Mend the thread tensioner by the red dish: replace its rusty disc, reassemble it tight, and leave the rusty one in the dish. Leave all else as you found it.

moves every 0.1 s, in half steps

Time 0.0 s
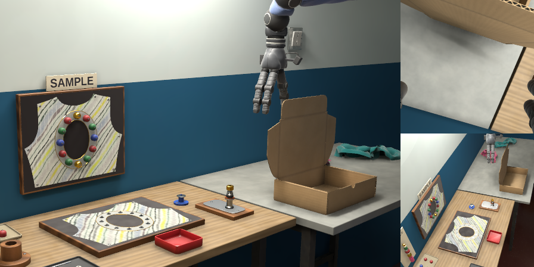C511 R555568706500600500448500414152t500408677i515590678m485590678e665467715

R501496497t500501500i500499500m500499500
R491498487t500509500i500491500m500491500
R474502473t500512500i500488500m500488500
R457504457500506500500t500511499i500489499m500489499
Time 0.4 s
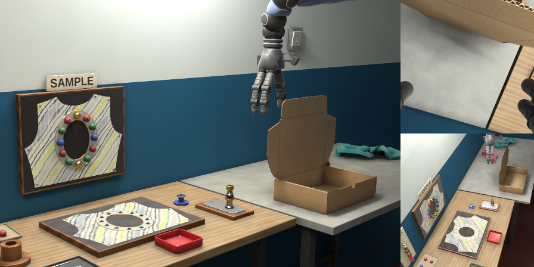C511 R551568702500600500448500415139t500418677i515580679m485580679e662467715

R448506448500516500500t500509499i500490499m500490499
R446506445500526500500t500507500i500489500m500489500e441504482
R446506445500532500500t500506500i500488500m500488500
R446504445501534502500t500506500i500488500m500488500
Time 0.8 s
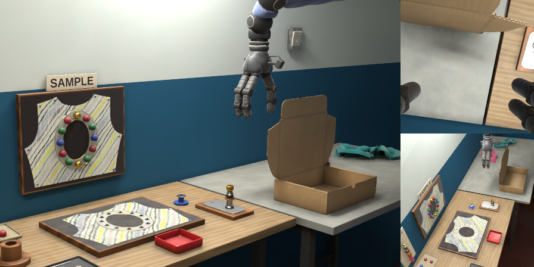C511 R539570691500600500432500427117t500427677i515567678m485567678e649467710

R446506445501534502500t500507500i500488500m500488500
R446506445500534500500t500508500i500488500m500488500e440510477
R446506445500534500500t500508500i500488500m500488500e443494460
R446504445501534502500t500509500i500488500m500488500e445490456
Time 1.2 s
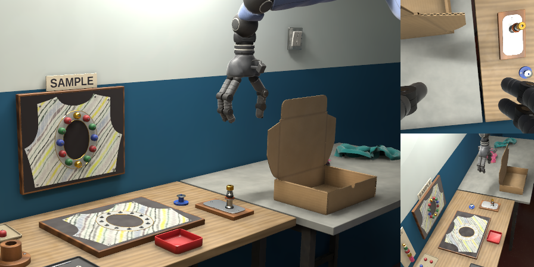C511 R528572680501600500416501446094t500436677i515552678m485552678e636467704

R446504445501534502500t500509500i500488500m500488500e447504467
R451508445499534503500t500509500i500488500m500488500e445518477
R455514440498532501500t500509500i500488500m500488500e448524482
R468518435500532500500t500510500i500488500m500488500e451524485
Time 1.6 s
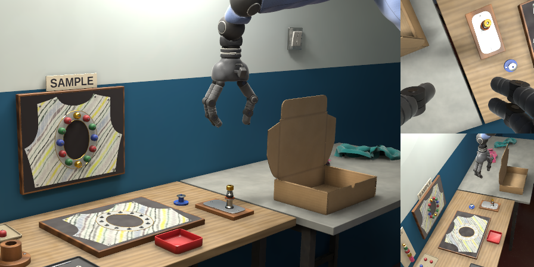C511 R517575668501600500405501469069t500447677i515538678m485538678e625469697

R477522431501534502500t500512500i500488500m500488500e457526491
R491528430501534502500t500512500i500488500m500488500e467528497
R502530431498534501500t500512500i500489500m500489500e476520497
R512534433498534501500t500512500i500495500m500495500e483504489
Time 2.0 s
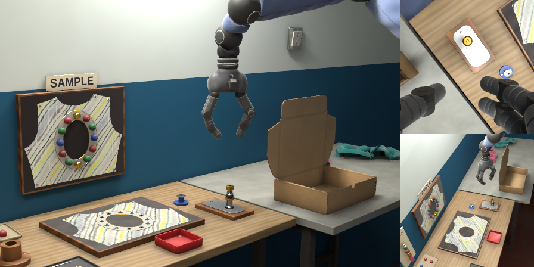C511 R516581653500600500400500494041t500461677i515525678m485525678e618473694

R517536433500534500500t500512500i500496500m500496500e484504490
R518540436500534500500t500512500e479522502
R515548442498534501500t500502499i500496499m500496499e474536511
R512550458498530501500t500507497i500493498m500493498
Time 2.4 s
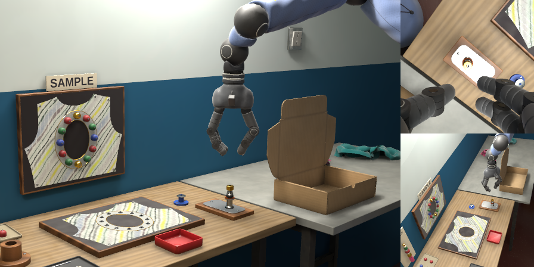C511 R519591641500600500402500520027t500472676i515522678m485522678e613475693

R508548473500526500500t500502500i500499500m500499500
R504534486500518500500t500509498i500496499m500496499
R501514493t500513496i500492497m500492497
Rt500500501i500501500m500501500
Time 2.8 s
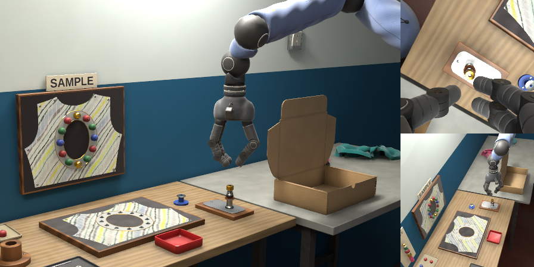C511 R520597639500600500405500530010t500483673i515515676m485515676e610481695

Ri500506502m500506502
hold
R501498497
hold
R502496495
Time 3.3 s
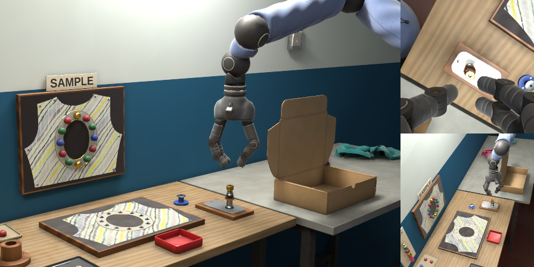C511 R520597639500600500404500530024t500476676i515522678m485522678e610481695

hold
hold
hold
R500520496500504500500
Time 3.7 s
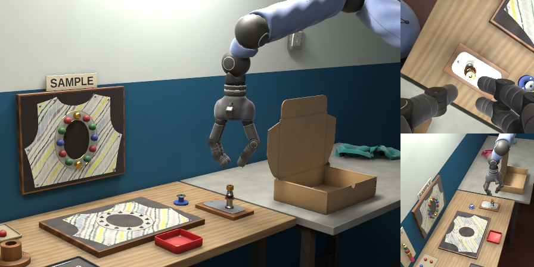C511 R520597638500600500404500530024t500476676i515522678m485522678e610481695

R499544494500506500500
R499566494500508500500e475540509
R499570494500510500500e475542509
R502558495500510500500e480538508
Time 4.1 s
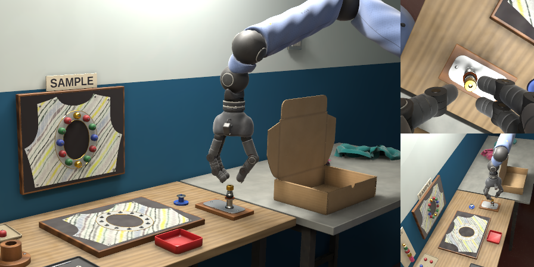C511 R520610637500600500406500535024t500476676i515523678m485523678e606488696

R501540497501506502500
R501518497
hold
hold
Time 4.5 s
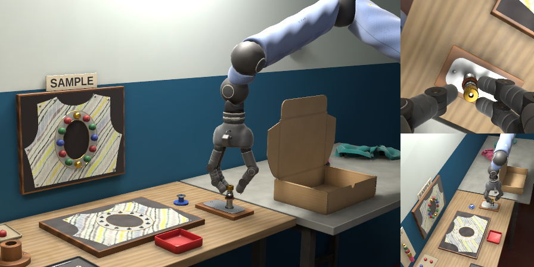C511 R519615637500600500407500538024t500476676i515523678m485523678e604491697

hold
Rt500508501i500493501m500493501
Rt500511499i500494501m500494501
Rt500512498i500493500m500493500
Rt500512497i500492499m500492499
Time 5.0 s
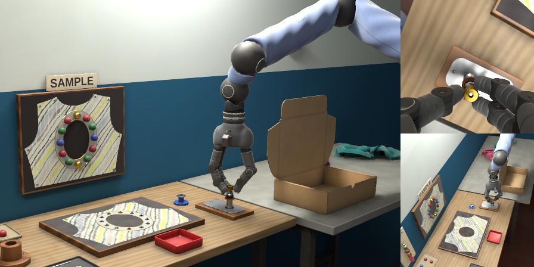C511 R519615637500600500407500538010t500485676i515517679m485517679e604491697

Rt500514495i500491498
Rt500514495i500491498m500492499
Ri500489497m500490497
Ri500488496m500488496
Ri500487495m500487495
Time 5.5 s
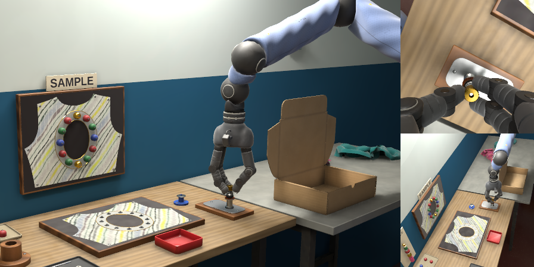C511 R519615637500600500407500538005t500487677i515515680m485513679e604491697

Ri500487495m500487495
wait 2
R501498497500496500500
R502498499500486500500
R502498499500454500500
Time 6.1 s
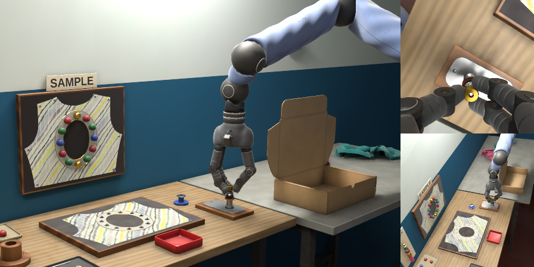C511 R520615637499600500405500530005t500487677i515515680m485513679e604491697

R500498500500422500500e501480484
R500498500500404500500
R500496500500400500500e501470477
R500496500500398500500
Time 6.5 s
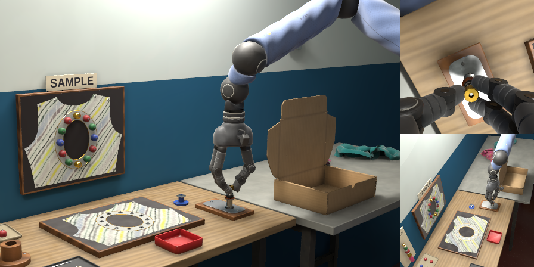C511 R519615638500600500408500461005t500487677i515515680m485513679e605485694

R499498498500398500500i500492497m500497498e499470473
R499496498500398500500i500488495
R501496497500398500500i500487495e499472471
R500496496500396500500m500495498
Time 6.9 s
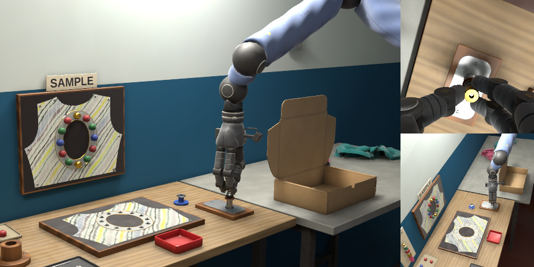C511 R519615639500600500460500409005t500487677i515515680m485515679e606478688

R500496496500398500500e498472467
R500496496500398500500
R502496495500398500500e497472463
R502496495500398500500
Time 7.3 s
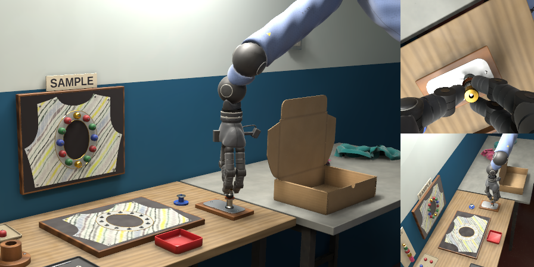C511 R518615639500600500533500406005t500487677i515515679m485515679e606471681

R502496495500396500500e496472459
R503496494500396500500
R503496494500396500500e497472456
R504496495500394500500
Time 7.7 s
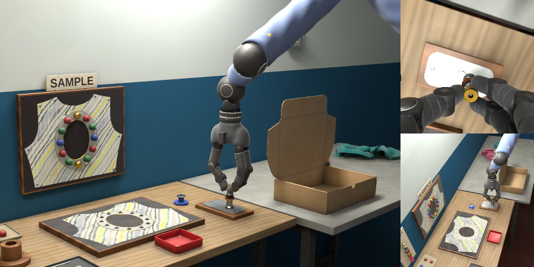C511 R517615638500600500590500455005t500486677i515514679m485514679e606465672

R504496495500394500500e495474453
R504496495500394500500
R505496497500392500500
R505496497500392500500e497476447
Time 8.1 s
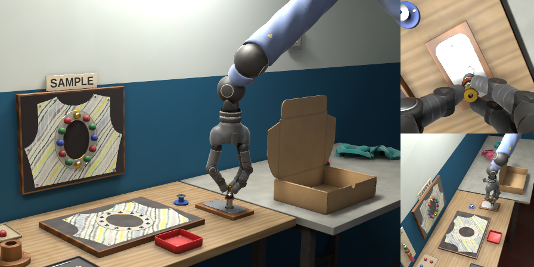C511 R517615637500600500597500523005t500486677i515514679m485514679e606459662

R506496499500394500500
R506496499500398500500e496490471
R504496500500402500500e497500495
R505496502501402502500i500494498e497504504
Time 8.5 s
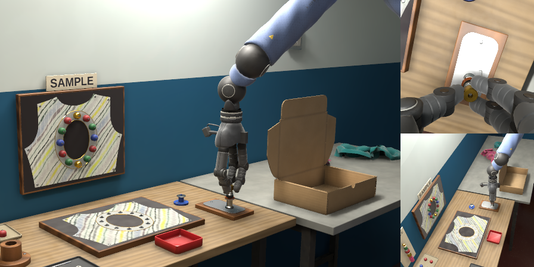C511 R518615637500600499555500584005t500486677i515514679m485514679e606455654

R505496502501402502500i500492496m500496498e497504504
R504496503502402499500i500489495e497504504
R504496503502402499500i500487495m500497499e496504502
R502496504500404500500i500487495e497504504
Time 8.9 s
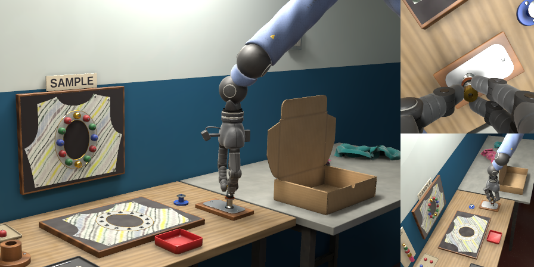C511 R519615637500600500476500597005t500486677i515514679m485514679e606455654

R502494504500404500500e497504504
R502496504501410502500e497504504
R499496503501442502500
hold
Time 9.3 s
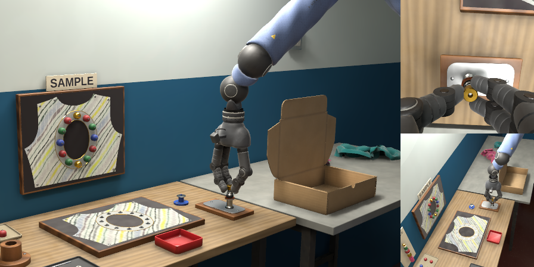C511 R519615637500600499430500572005t500486677i515514679m485514679e606455654

hold
hold
R498496501502504499500t500507497i500498499m500498499e496512518
R498496501502516499500t500501500i500500501m500501500e496522540
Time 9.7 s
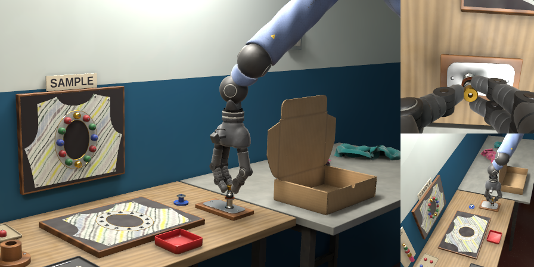C511 R519615637500600500432500573006t500485677i515514679m485514679e606455655

R498496501500552500500t500498500i500501500m500502500e498538573
R497496499501588502500t500497500i500502500m500503500
R497498499501606502500t500497499i500504499m500504500
R496498497502608499500t500496499i500506499m500505500
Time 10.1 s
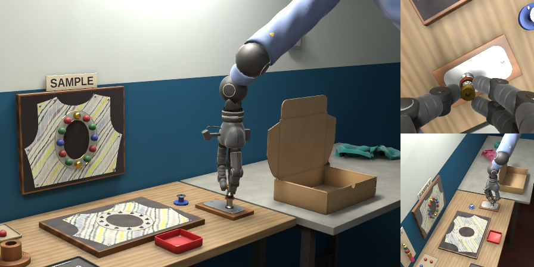C511 R519615637500600500488500599014t500480678i515517679m485517679e607462669

R498498496500606500500i500504499m500503499
R498498496500604500500t500498499i500502499
R499500498500602500500t500500499m500500499
R499500498502602499500t500501500i500499500e491536534
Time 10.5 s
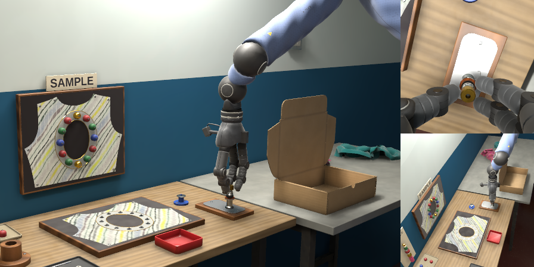C511 R518615637500600500560501580019t500478676i515520678m485519678e606470679

R499498498502602499500
R499498498500602500500e493536531
R498498501500602500500
R500498500500602500500
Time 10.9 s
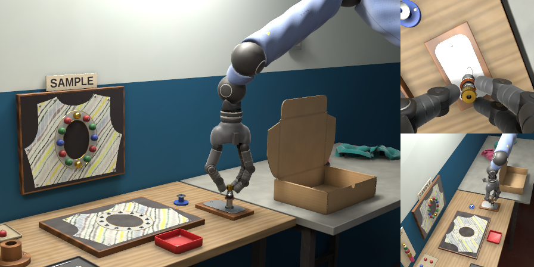C511 R518615638500600500599500517017t500479677i515519678m485519678e605477686

R500498500502602499500e493536529
R502500499502602499500
R502498499502602499500e493536526
R504498500500602500500
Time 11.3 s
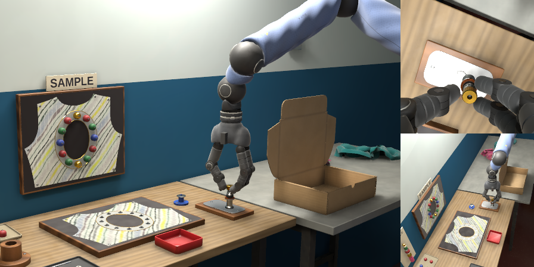C511 R518615638500600500583500444017t500479677i515519678m485519678e604484692

R502498499500602500500e495534525
R502500499500602500500
R504498498500602500500
R504498498502602499500e494534519
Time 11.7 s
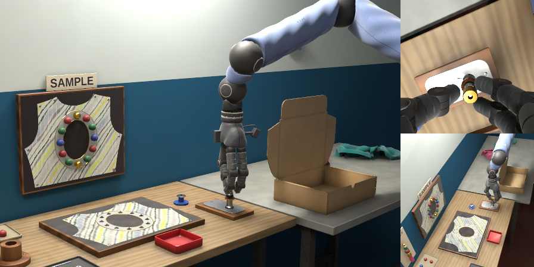C511 R518615639499600500522500402017t500479677i515519678m485519678e604492698

R503498496502600499500
R503500496500598500500e494530514
R503498496500598500500
R504498498500598500500
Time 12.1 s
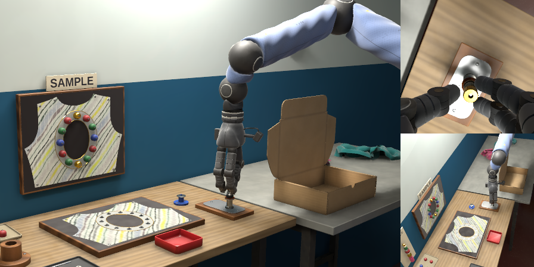C511 R519615638500600500451500413017t500479677i515519678m485519678e603497701

R503498496500598500500e496530514
R502498495500598500500
R502498495500598500500
R502498495500596500500e494530510
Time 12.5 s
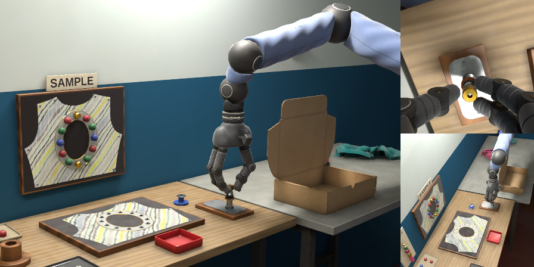C511 R519615638500600500406499467017t500479677i515519678m485519678e603504704

R502498495500596500500
R499498494500598500500e492526506
R501498497502594499500
R501498497502562499500
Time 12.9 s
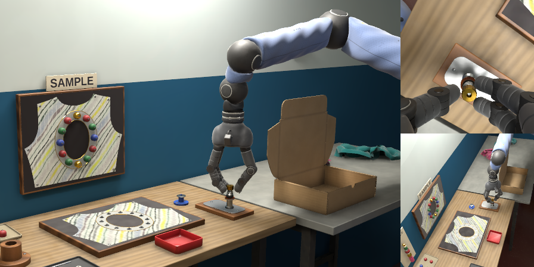C511 R519615638500600500406500534017t500479677i515519678m485519678e602508705

R501500497500524500500
hold
hold
R501496497500496500500t500504500i500496500m500497500e502488495
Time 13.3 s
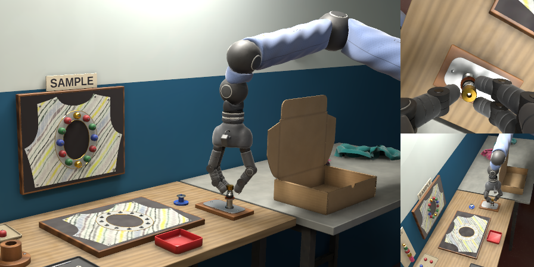C511 R519615638500600500408500538017t500479677i515519678m485519678e601509706

R501496497500486500500t500506500i500494500m500495500e503472489
R501496497500456500500e505458484
R502498499500424500500t500501500i500494500m500495500
R500498500500408500500i500499499m500495500e505472488
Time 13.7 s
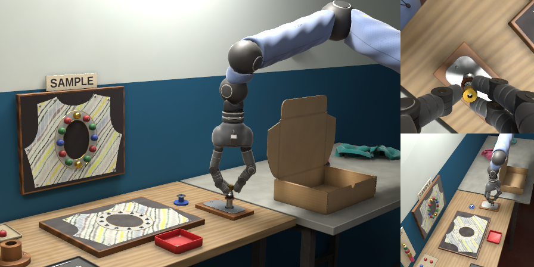C511 R519615638500600500400500499009t500483677i515515679m485514678e603502703

R500498500500404500500m500495500
R500496500500402500500t500506498i500495498m500499499
R500496500500402500500t500512496i500490497m500496498e505474488
R500496500500402500500t500516493i500486495m500493496
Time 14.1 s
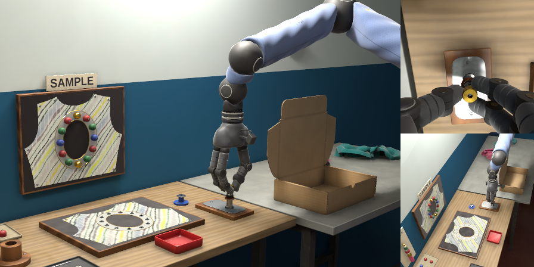C511 R519615638500600500425500433007t500484677i515515679m485513678e603496700

R499496498500406500500m500491496
R499496498500412500500t500514494i500487495
R499496498500412500500
R499496498500406500500m500491496
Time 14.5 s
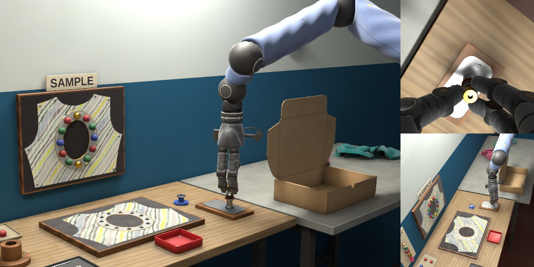C511 R518615639500600500483500401005t500485676i515514678m485512678e604491697

R498496496500404500500
R500496496501402502500
R500494496501398502500e502470478
R501496497500396500500
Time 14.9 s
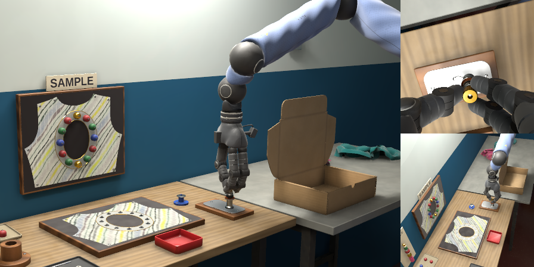C511 R518615638500600500554500416005t500485677i515513678m485512677e604486693

R500494496500398500500e501468472
R500494496500398500500
R503494496500398500500
R503494496500398500500e500470470
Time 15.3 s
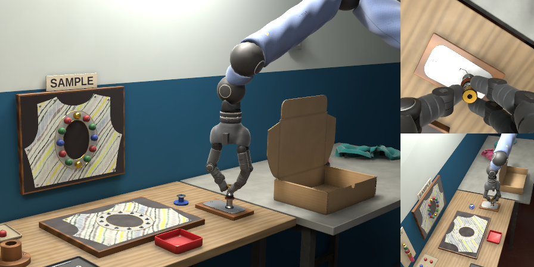C511 R517615638500600500597500476005t500485677i515513678m485512677e605479688

R503494496500398500500
R503494496500398500500e500468466
R503494496500398500500
R503494496500396500500e501468463
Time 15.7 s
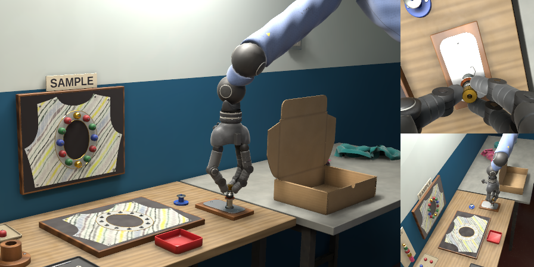C511 R518615637500600500587500549005t500485677i515513678m485512677e605472680

R503494496500398500500
R504494498500398500500
R504494498498396501500e502470461
R504494498498394501500
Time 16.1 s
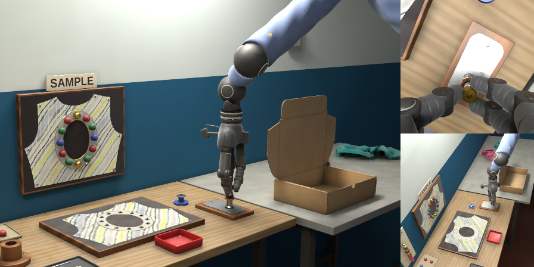C511 R518615637500600500528500596005t500485677i515513678m485512677e606465671

R504494498501394502500
R504494498501394502500
R504494498500392500500e498474449
R503494501500392500500
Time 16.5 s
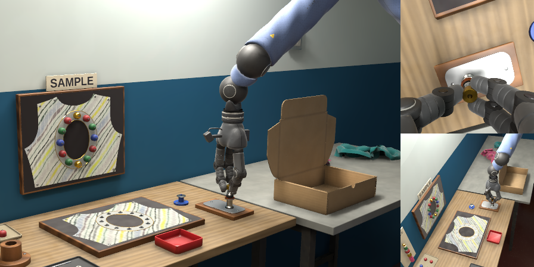C511 R519615637500600500451500587005t500485677i515513678m485512677e606458662

R502494499500420500500
R502494499500464500500
hold
hold
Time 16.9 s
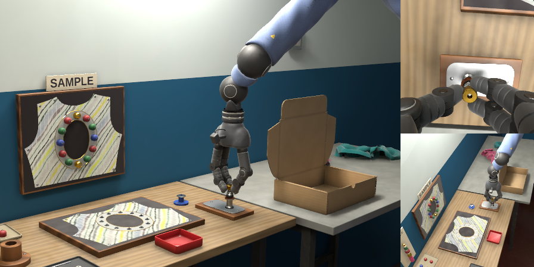C511 R519615637500600500430500572005t500485677i515513678m485512677e606456657

R501494497500504500500t500510496i500492497m500494498
R501494497500516500500t500503499i500498499m500498499e498514522
R499494498500550500500t500499500i500501500m500501500
R499494498502586499500t500498500i500502500m500502500
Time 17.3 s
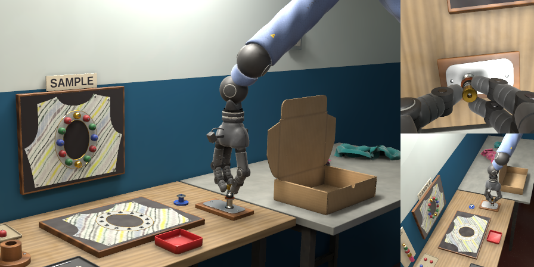C511 R519615637500600499443500582008t500483677i515514679m485513678e607458661

R498496496502604499500t500497500i500503500m500503500
R498498496500608500500t500497500i500504500m500504500
R497500499500608500500i500504500
R499500498500606500500e492536540
